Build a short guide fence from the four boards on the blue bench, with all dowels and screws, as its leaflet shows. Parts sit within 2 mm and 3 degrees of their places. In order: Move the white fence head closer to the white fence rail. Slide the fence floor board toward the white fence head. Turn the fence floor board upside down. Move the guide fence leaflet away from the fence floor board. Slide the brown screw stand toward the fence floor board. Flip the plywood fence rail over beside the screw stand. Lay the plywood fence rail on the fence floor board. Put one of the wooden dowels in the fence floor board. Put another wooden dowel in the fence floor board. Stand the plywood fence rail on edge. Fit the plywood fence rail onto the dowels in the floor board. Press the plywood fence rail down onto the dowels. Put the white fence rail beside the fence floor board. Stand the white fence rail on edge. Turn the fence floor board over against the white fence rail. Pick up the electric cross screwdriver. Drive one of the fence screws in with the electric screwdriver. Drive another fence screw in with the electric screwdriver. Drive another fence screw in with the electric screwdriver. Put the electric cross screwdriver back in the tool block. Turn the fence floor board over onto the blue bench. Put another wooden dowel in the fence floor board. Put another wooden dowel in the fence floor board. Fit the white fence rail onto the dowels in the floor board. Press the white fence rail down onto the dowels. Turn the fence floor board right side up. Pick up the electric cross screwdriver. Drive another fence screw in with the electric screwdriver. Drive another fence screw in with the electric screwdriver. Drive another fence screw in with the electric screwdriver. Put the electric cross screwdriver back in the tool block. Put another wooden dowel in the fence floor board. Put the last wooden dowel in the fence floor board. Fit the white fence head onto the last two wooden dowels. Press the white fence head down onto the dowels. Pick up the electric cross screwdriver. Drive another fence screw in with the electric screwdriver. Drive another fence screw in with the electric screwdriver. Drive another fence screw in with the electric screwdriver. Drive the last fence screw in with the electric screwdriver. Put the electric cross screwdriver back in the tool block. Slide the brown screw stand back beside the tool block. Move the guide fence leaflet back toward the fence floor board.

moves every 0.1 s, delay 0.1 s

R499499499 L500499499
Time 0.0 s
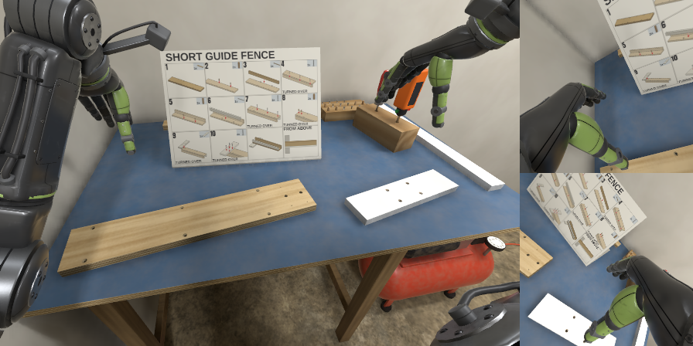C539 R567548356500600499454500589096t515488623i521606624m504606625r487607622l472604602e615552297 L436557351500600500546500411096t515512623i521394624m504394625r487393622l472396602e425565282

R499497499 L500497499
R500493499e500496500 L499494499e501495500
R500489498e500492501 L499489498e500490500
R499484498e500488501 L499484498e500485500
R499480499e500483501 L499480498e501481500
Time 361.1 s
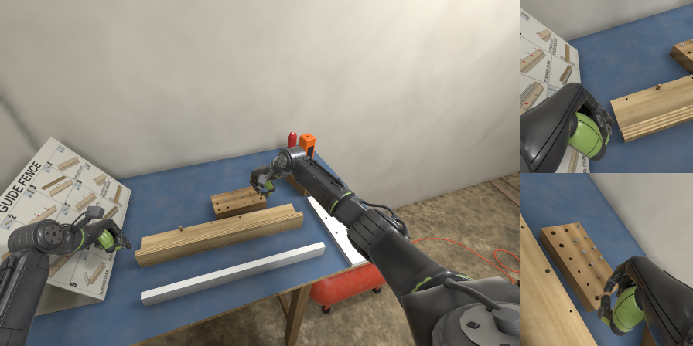C539 R500648403500600500428500569000t517536606i519554608m507544564r491541557l479540552e558599323 L407644348544590504534487407000t521456580i517453624m506456575r490460566l478462559e409610249

R494477493500494500500
R490494490500490500500r500501499
R486499487500487500500
R484498485500484500500
R484498483500483500500
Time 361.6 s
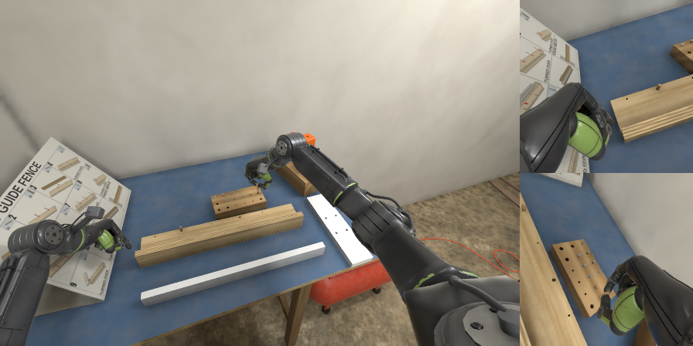C539 R496638399500600500419500559000t518536606i519554608m507545563r490542556l478541551e559596325 L407645348544590504534487407000t521456580i517453624m506456575r490460566l478462559e409610249

R484499483500484500500
R484499484500484500500
R485500485499484500500
R486502486499484500500
R487510487500486500500
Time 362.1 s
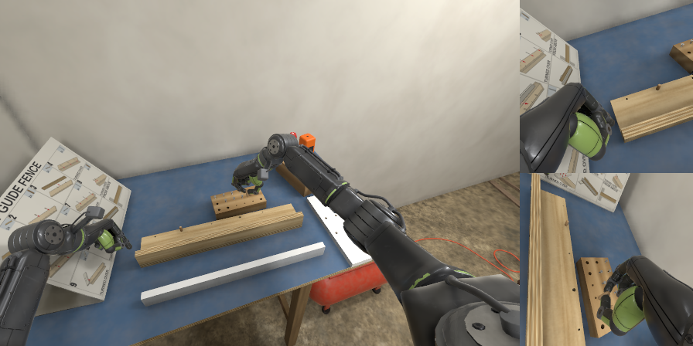C539 R487638391500600500405500532000t518536606i519554608m507545563r490542556l478541551e555596325 L407645348544590504534487407000t521456580i517453624m506456575r490460566l478462559e409610249

R488525487500492500500
R490532489
R493528492
R497519496
R499508498
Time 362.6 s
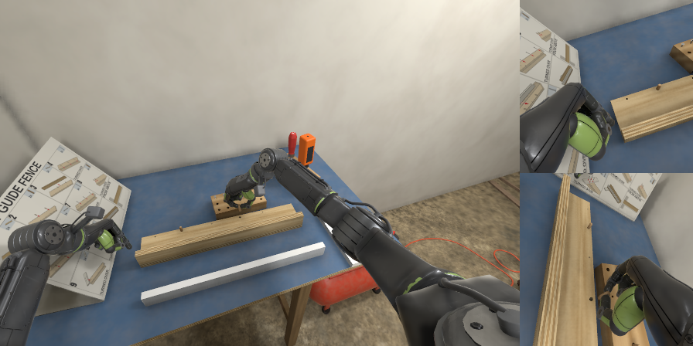C539 R482650385500600499402500519000t518536606i519554608m507545563r490542556l478541551e550600323 L407645348544590504534487407000t521456580i517453624m506456575r490460566l478462559e409610249

R500501498
hold
hold
hold
R501503499500500503500
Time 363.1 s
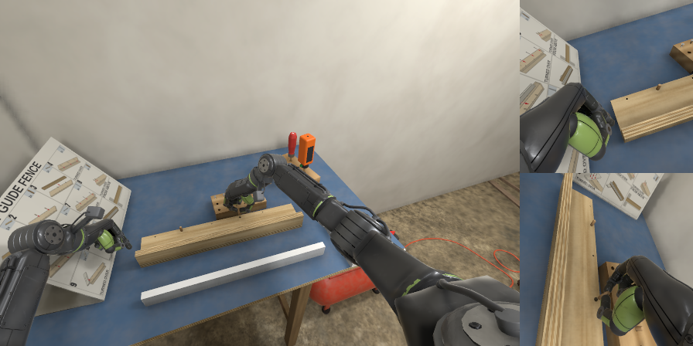C539 R481653385500600499402500519000t518536606i519554608m507545563r490542556l478541551e549601323 L407645348544590504534487407000t521456580i517453624m506456575r490460566l478462559e409610249

R502506500499500505500
R502506499
R500503499
R500503498
R500502499
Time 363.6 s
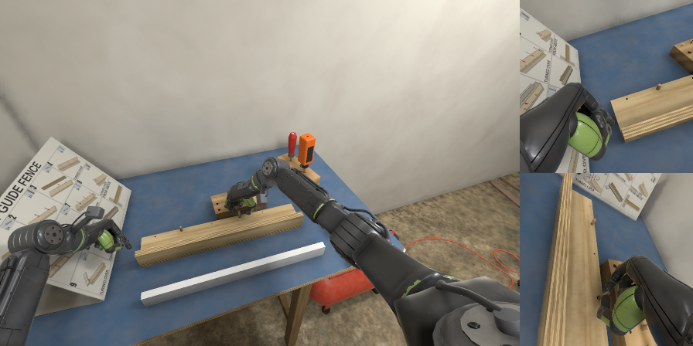C539 R481656385496600498402496519000t518536606i519554608m507545563r490542556l478541551e549602322 L407645348544590504534487407000t521456580i517453624m506456575r490460566l478462559e409610249

R500501499
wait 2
Rt502512494i503488493m500499502r500500501l500500501
Rt503522486i505479485r500500502l500500502
R500501498t505530476i507473474r500500501
R500504498m500501499l501500500
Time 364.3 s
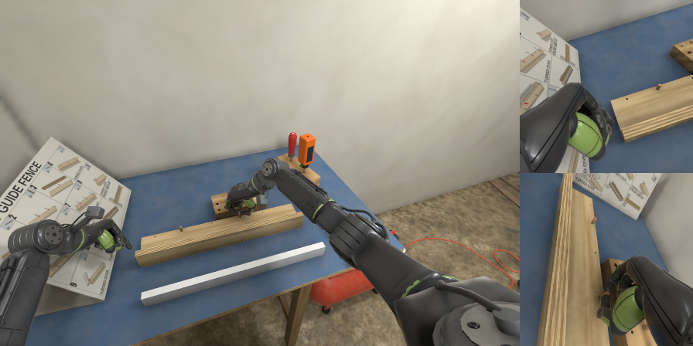C539 R481657385496600498402496519000t518536606i519554608m507544564r490542557l478541552e548602322 L407645348544590504534487407000t521456580i517453624m506456575r490460566l478462559e409610249

R500506498t506531475i508472473r500501499
R500507498499499500500t505531475
R500509499m500500499r500501499l500500499
R500511499
R500512499
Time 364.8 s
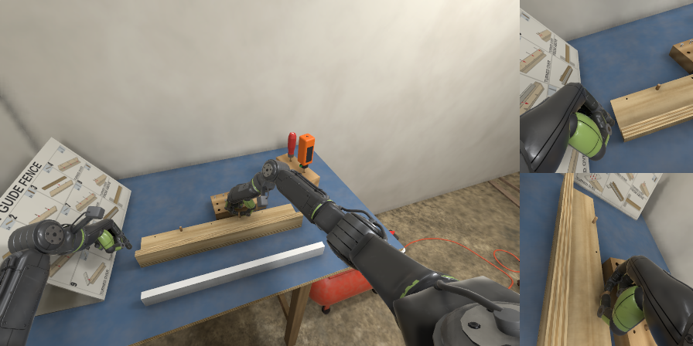C539 R481658386495600498402495518000t518537606i519555608m507545563r490543557l479541552e547602323 L407644348544590504534487407000t521456580i517453624m506456575r490460566l478462559e408610250

R500513499
hold
hold
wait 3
R499507498
R499503498
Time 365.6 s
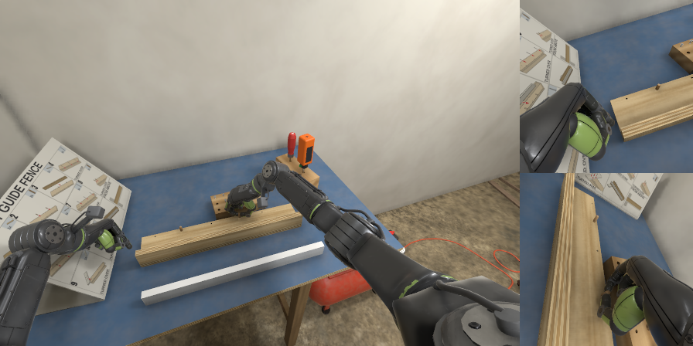C539 R481659387494600498402495518000t518537605i519555607m507545563r490543556l478541551e546602324 L406644349544590504534487407000t521456580i517453624m506456575r490460566l478462559e408609251

R499500498
R499496498
hold
hold
hold
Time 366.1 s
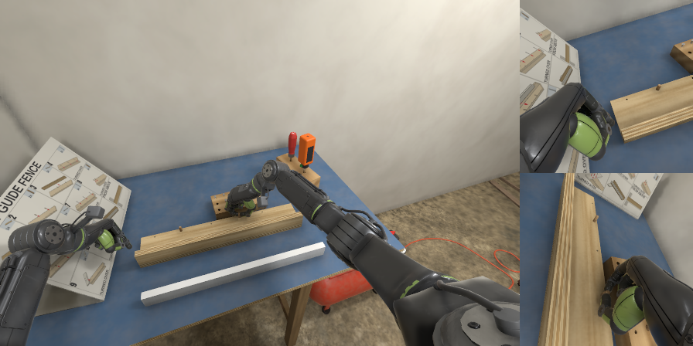C539 R482659385495600497402496518000t518538606i519555608m507545563r490543556l478541551e547602322 L407645348544590504534487407000t521456580i517453624m506456575r490460566l478462559e409609249

Ri508470471
hold
hold
R500498498
R500500498t504523482i506475480
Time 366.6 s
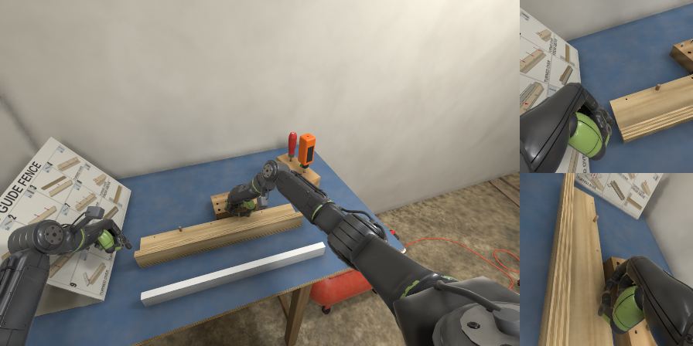C539 R482659385495600498402496518000t517539606i519556609m507545563r490543556l478541551e548602322 L407645348544590504534487407000t521456580i517453624m506456575r490460566l478462559e409610249

Rt501509495i502490495
Rt500499500i500501500
Rt500497500i499503500
Rt500495500i499506500
Rt501491500i499509499m500499505r500498504l500500503
Rt500493500i499506499m500499506r500499504l500499503
